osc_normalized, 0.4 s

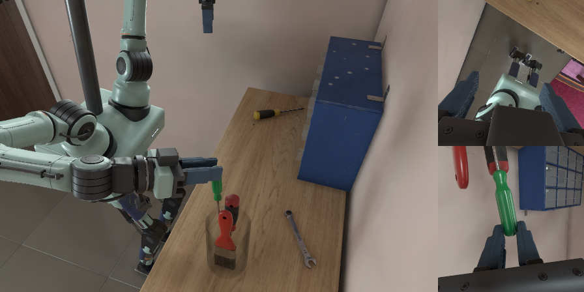R 426 -305 294, 77 60 -23, -64 76 -14, 21. L 212 236 359, 0 0 -100, 32 -95 0, 94. Camera 588 -718 761, -25 69 -67, 94 33 -1

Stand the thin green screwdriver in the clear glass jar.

[0.020, -0.030, -0.255, 0.000, 0.000, 0.000, 0.99, 0.000, 0.000, 0.000, 0.000, 0.000, 0.000, -1.00]
